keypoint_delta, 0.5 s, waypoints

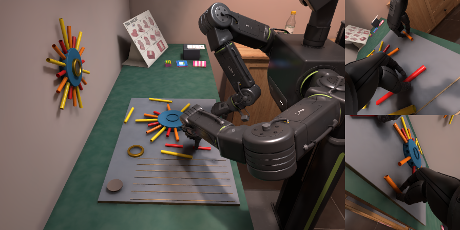R 192 611 878, 5 94 34, -99 0 16, 0, tips 12 33 105, 13 51 105, 6 37 56, -8 34 50, -18 34 45. L 91 602 723, 0 100 0, -12 0 -99, 9, tips 12 -24 105, 13 -55 106, 5 -37 62, -8 -33 55, -18 -33 50. Base. Camera 635, 0 55 84, 100 0 0

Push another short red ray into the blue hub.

R500501500501501500501501500t501505499i501493498m500500500r500500500l500500500 L500510500501499509499499491t501491498i501511498m500500500r500500500l500500500 B500500500
